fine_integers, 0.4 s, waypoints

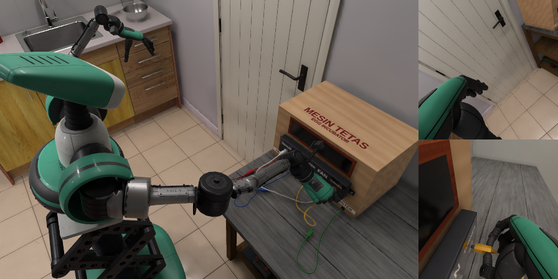R 759 -339 101, 50 4 -86, 8 -100 0, 3, tips 16 33 107, 20 58 108, 7 45 62, -10 42 56, -22 42 51. L 346 466 382, 0 0 -100, -100 0 0, 96, tips 15 12 123, 21 -106 124, 4 -106 125, -13 -107 122, -28 -104 102. Base. Camera 128 -778 1043, 28 66 -69, 90 -43 -5
75931,-33917,10079,-30131,-1226,-8129,279,1635,3339,10652,1956,5771,10798,656,4466,6242,-1042,4247,5611,-2180,4167,5087,34569,46575,38190,22201,-22219,7,9600,1504,1200,12308,2111,-10567,12423,397,-10620,12530,-1255,-10690,12154,-2815,-10438,10221,0,0,0

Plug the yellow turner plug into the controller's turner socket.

76496,-33743,10118,-30122,-1257,-8160,0,1843,4306,10196,1991,4875,10261,656,4469,6233,-1063,4272,5577,-2091,4037,5220,34573,46522,38219,22203,-22218,13,9600,1504,1200,12308,2111,-10566,12423,397,-10620,12530,-1255,-10690,12154,-2815,-10438,10222,0,-9,5
